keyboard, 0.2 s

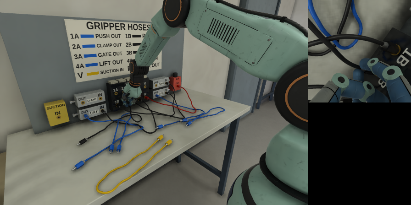R -146 354 847, -29 89 34, -57 -45 69, 16, tips 0 28 100, 10 3 148, -9 3 148. Base. Camera 413, 0 37 93, 100 1 0

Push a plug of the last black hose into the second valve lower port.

> a4 r2 w5 z2
